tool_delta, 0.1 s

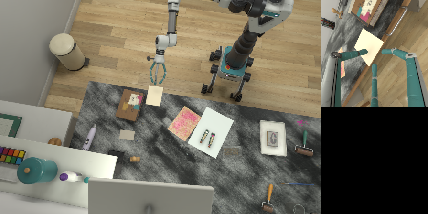R -45 1456 638, -15 65 -75, 13 76 63, 47, tips 0 -30 200, 26 15 200, -26 15 199. Base. Camera 1484, -1 96 30, 100 1 0

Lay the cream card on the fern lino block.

R499503503500499499499t500500500i500500500m500500500 B500500500
